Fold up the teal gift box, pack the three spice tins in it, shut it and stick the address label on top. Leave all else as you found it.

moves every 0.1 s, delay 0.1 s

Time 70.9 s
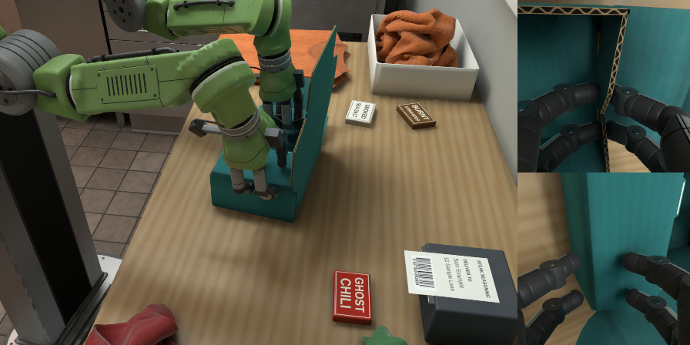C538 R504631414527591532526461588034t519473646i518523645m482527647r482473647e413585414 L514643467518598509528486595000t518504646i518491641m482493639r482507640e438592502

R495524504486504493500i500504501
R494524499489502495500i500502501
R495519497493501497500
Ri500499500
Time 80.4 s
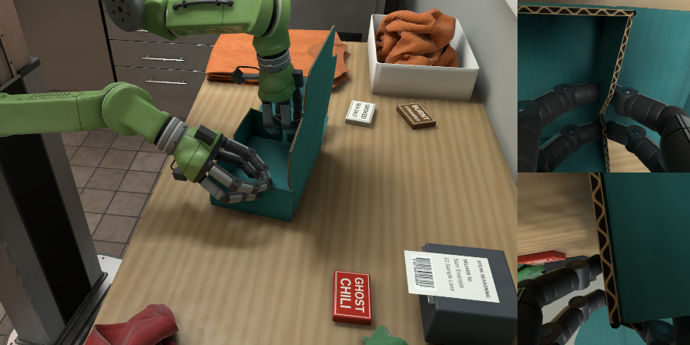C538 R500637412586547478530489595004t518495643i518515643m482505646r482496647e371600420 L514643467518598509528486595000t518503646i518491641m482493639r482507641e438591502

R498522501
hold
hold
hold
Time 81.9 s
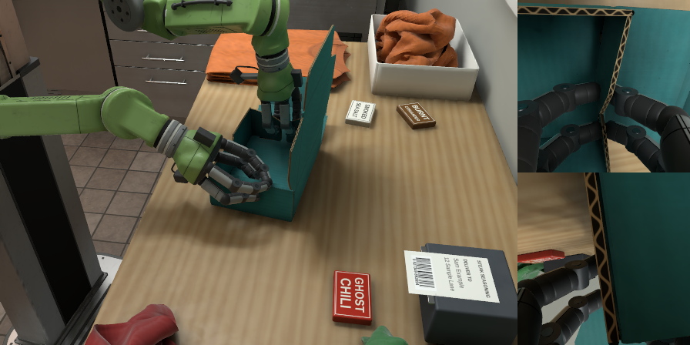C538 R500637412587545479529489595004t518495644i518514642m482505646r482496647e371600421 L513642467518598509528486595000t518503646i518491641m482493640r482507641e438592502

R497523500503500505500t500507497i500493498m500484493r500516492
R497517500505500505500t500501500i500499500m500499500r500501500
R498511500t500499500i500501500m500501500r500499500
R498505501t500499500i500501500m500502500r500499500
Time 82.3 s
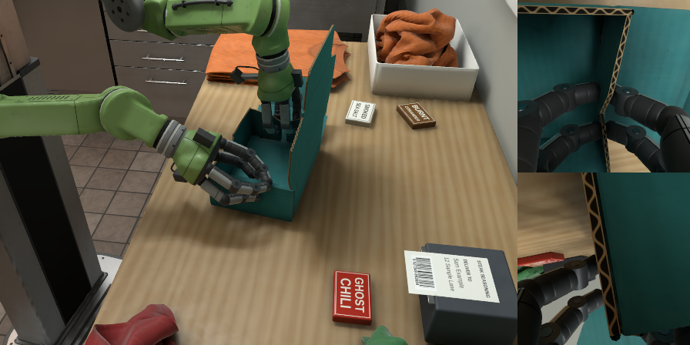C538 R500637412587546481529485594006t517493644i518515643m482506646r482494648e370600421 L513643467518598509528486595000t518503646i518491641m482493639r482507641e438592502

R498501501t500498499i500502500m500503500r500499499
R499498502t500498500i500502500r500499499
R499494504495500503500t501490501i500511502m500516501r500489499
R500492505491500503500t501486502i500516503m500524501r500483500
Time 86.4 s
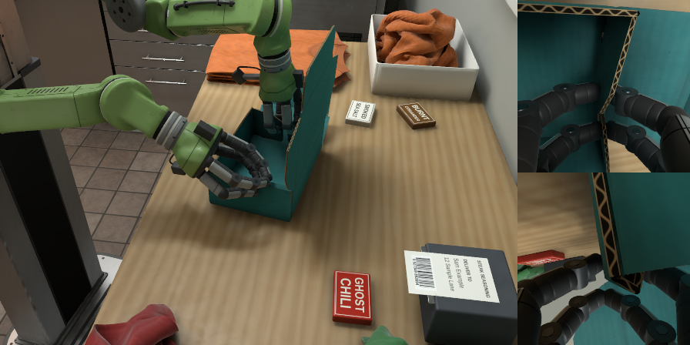C538 R500634412585549480530486594010t519494643i518520644m482505647r482495647e370599421 L514643467518598509528486595000t518504646i518491641m482493639r482507641e438592502

Ri500486495
R500499501t500513494i500486495m500467480r500533480
hold
Rm500466480
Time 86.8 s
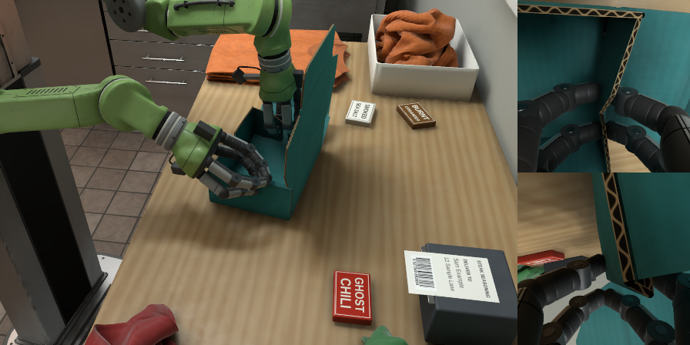C538 R500634412585549481530486594005t518497643i518518644m482505647r482495648e370599421 L514643467518598509528486595000t517504646i518491641m482493639r482507641e438592502

Rt500513493i500485494m500466479r500533479
R500501501i500484494
R500504501
R499506501
R499508501
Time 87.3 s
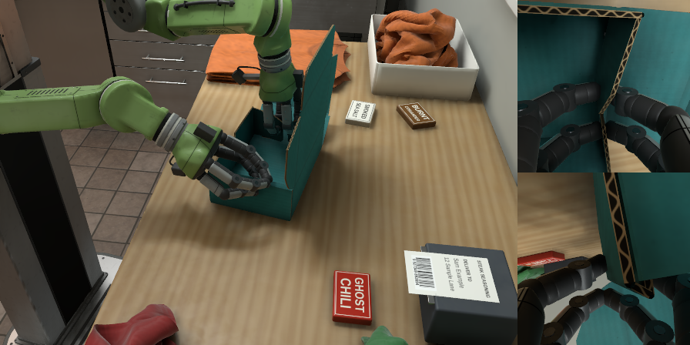C538 R500635412585549481530486594004t518498643i518518644m482505648r482495648e370599421 L514643467518598509528486595000t517504646i518491641m482493639r482507641e438592502

R499511501
R499513501
R499514500
R499514500
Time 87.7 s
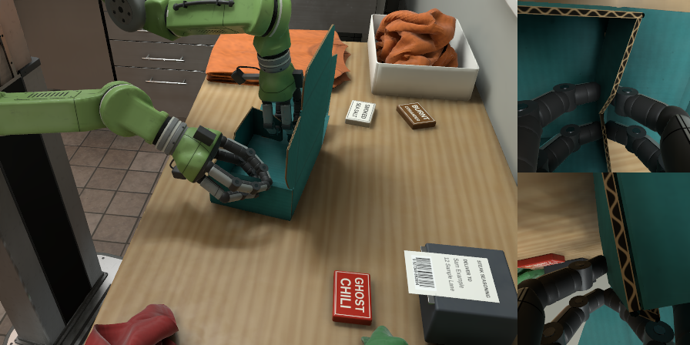C538 R500637412586548481530485594004t517498643i518517644m482505648r482495648e370599421 L514643467518598509528486595000t517504646i518491641m482493639r482507641e438592502

R499516500500500502500i500483493
R499518500
R499520500
R498521500
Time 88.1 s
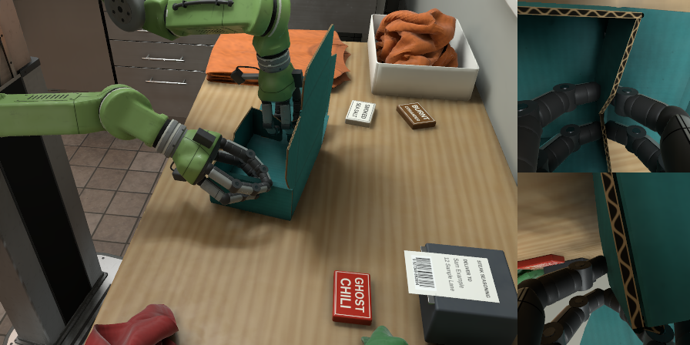C538 R500637412586547481529484594003t517498643i518517644m482505648r482495648e370599421 L514643467518598509528486595000t517504646i518491641m482493640r482507641e438592502

hold
hold
hold
R498523499
R498524499
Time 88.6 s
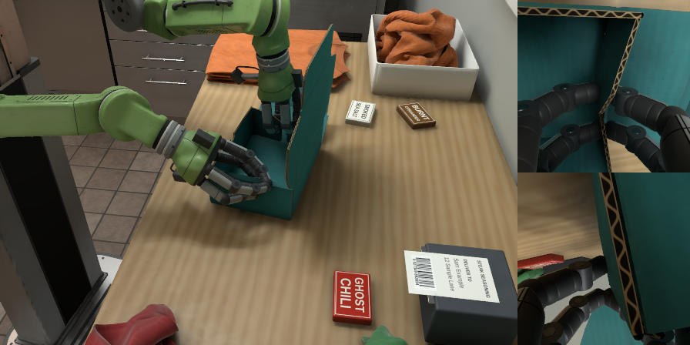C538 R500637412587546481529484594003t517498643i518517643m482505648r482495648e370600421 L514643467518598509528486595000t517504646i518491641m482493640r482507641e438592502

R498525499
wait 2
R498526499
R498528499
hold
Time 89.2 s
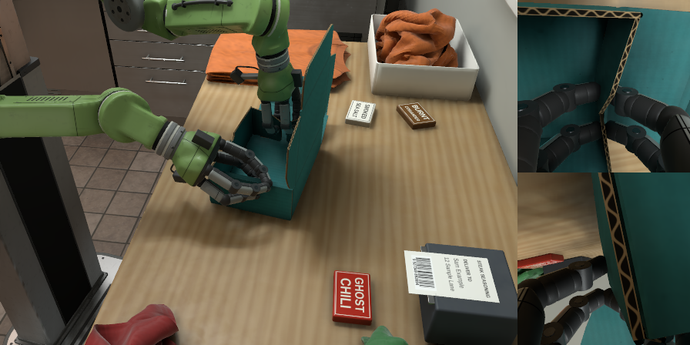C538 R500637412587545481529483594003t517498643i518517643m482505648r482495648e370600421 L513643467518598509528486595000t517504646i518491641m482493640r482507641e438592502

hold
R498528499
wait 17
R498523499
R498518499
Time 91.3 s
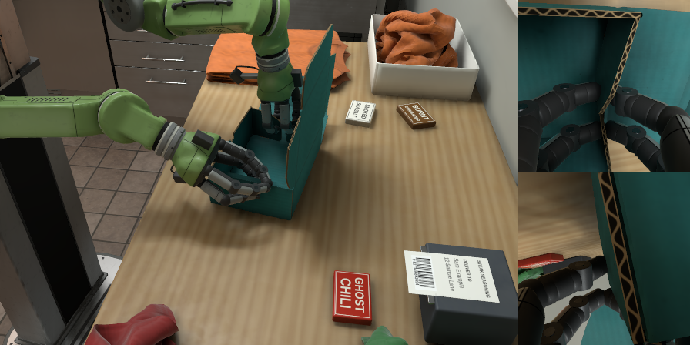C538 R500637412587545481529483594003t517498643i518517643m482505648r482495648e370600421 L513643467518598509528486595000t517504646i518491641m482493640r482507641e438592502

R499512500
R499507500499501505500
R499503500
R499500500498500503500
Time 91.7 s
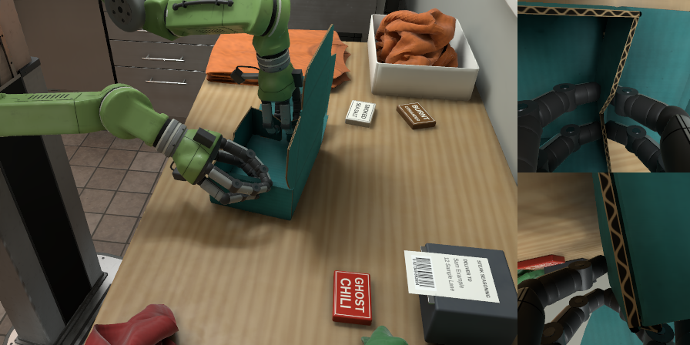C538 R500637412586548481530485594004t517498643i518518644m482505648r482495648e370600421 L514643467518598509528486595000t518504646i518491641m482493640r482507641e438592502

R499498501494500503500
R499497502490500504500
R500497503488500504500t501507497i500490496m500474485r500527485
R500497503487500505500i500489496m500473485r500528484
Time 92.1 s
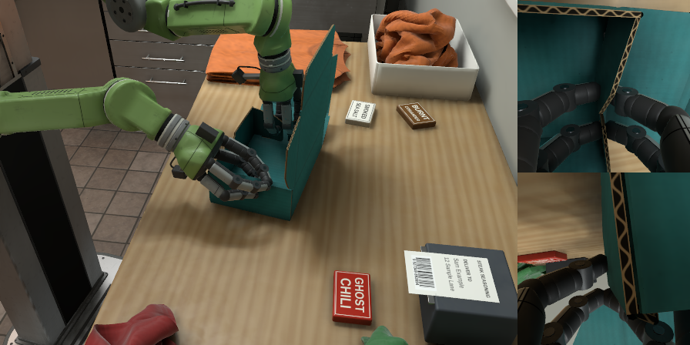C538 R500636412583550476530495595004t518498643i518518644m482504648r482495648e371599420 L514643467518598509528486595000t517504646i518491641m482493639r482507641e438592502

R500498504487500505500t500509495i500485494m500471482r500531481
R500499503488500504500t500511494i500482493m500469480r500534479
R500501503491500503500t499512493i501481492m500468479r500535478
R500503502495500502500i501480492
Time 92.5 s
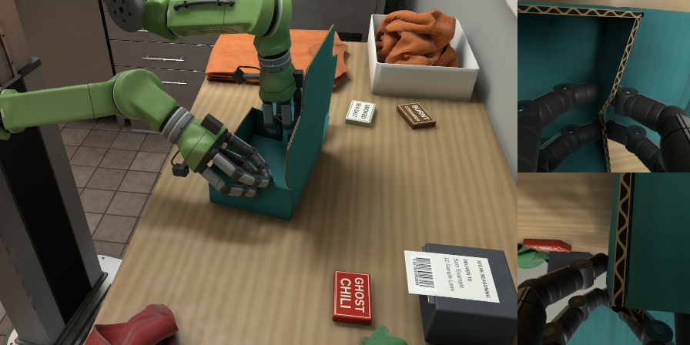C538 R500636413581549467531513594004t519499643i518518644m482503648r482494649e374600419 L514643467518598509528486595000t517504646i518491641m482493639r482507641e438592502

R499505502t499512493i501480492
R499508501i501480492
R499510501i501481492
R498513500i501481492
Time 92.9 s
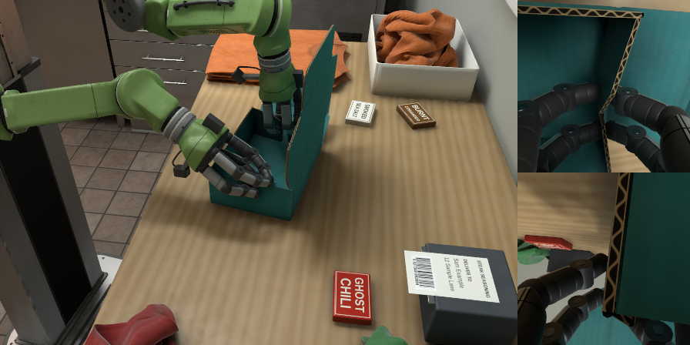C538 R501636413581548466531515594004t518498644i518518644m482503647r482494649e375600419 L514643467518598509528486595000t517504646i518491641m482493639r482507641e438591502

R498514500t500513492i501481492
R498514500
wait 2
Lt501500500i500507498m500506498r500493497
R498512500 Lt501500500i500501500m500501500r500499500
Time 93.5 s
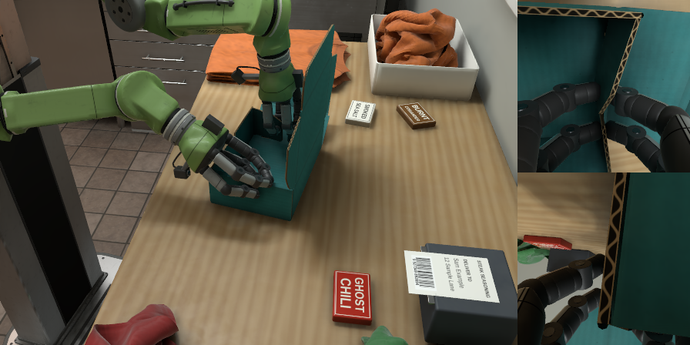C538 R501636413581547466531515594004t518497643i518517643m482503647r482494649e375601419 L514643467518598509528486595000t517504646i518491641m482493640r482507641e438591502

R498511500501500502500 L500500500t500500499i500499500m500499500r500501500
R498510500 L500499500t500500499i500498500m500498500r500501500
R498509500501500502500 Lt500501499i500497500m500498500r500501500
L501498501t500502500i500497500m500498500r500502500
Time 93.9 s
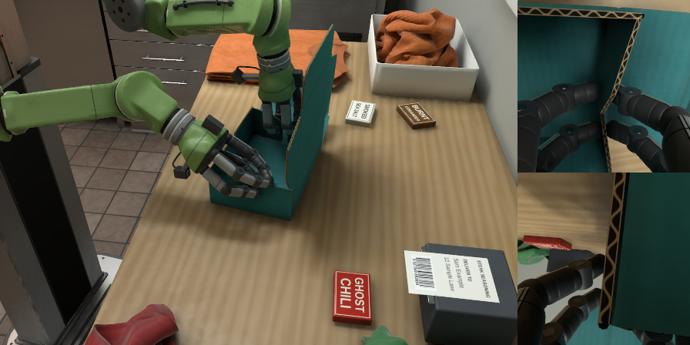C538 R501636413581547466531514594004t518497643i518517643m482503647r482494649e375601419 L514642467518598509528486595001t518506646i518489642m482492640r482509641e438591502

R498509500501500502500 L501497501t500514500i500488502m500488503r500512502
L500496500t500519500i500482504m500480505r500519504
L500494500m500482505r500517504
L501488501500500501500
